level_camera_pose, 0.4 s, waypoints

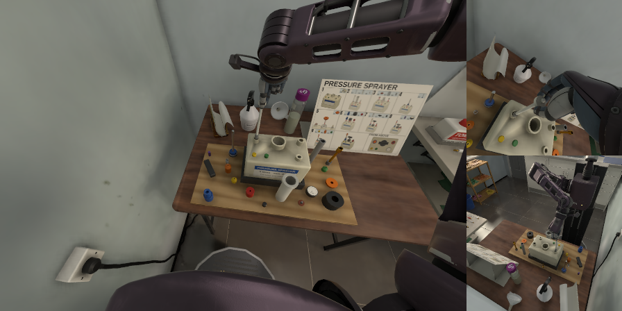R 86 279 399, -4 100 -3, 29 4 96, 15, tips 13 24 105, 20 53 106, 5 50 105, -8 36 47, -18 35 43. Base. Camera 605, 0 80 60, 100 0 0
R522570350496600497529504596015t500500500i500500500m500500500r500500500l500500500 B500500500

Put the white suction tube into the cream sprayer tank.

R521573350496600498529503596000t503519494i499488496m500494497l500499500
